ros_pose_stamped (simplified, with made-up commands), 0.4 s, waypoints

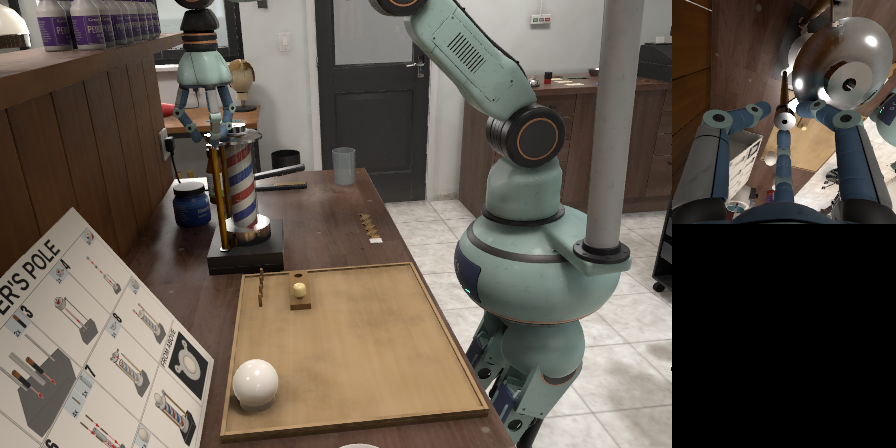R 599 8 283, 1 0 -100, -99 17 -1, 35, tips 0 -26 147, 22 12 146, -22 12 147. Base. Camera 454 982 494, -8 -92 -39, -99 10 -3
pose: {position: {x: 0.5987, y: 0.0080, z: 0.2830}, orientation: {x: -0.644, y: 0.765, z: -0.003, w: 0.004}}
gripper: {position: 0.0346}
thumb: {thumb_x: 0.0000, thumb_y: -0.0258, thumb_z: 0.1468}
index: {index_x: 0.0216, index_y: 0.0121, index_z: 0.1462}
middle: {middle_x: -0.0221, middle_y: 0.0124, middle_z: 0.1468}
base: {forward: 0.0000, left: 0.0000, turn_left: 0.000}

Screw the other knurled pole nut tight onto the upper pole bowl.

pose: {position: {x: 0.5984, y: 0.0079, z: 0.2831}, orientation: {x: -0.642, y: 0.766, z: -0.003, w: 0.004}}
gripper: {position: 0.0236}
thumb: {thumb_x: 0.0000, thumb_y: -0.0198, thumb_z: 0.1468}
index: {index_x: 0.0176, index_y: 0.0101, index_z: 0.1472}
middle: {middle_x: -0.0171, middle_y: 0.0104, middle_z: 0.1468}
base: {forward: 0.0002, left: -0.0002, turn_left: 0.000}
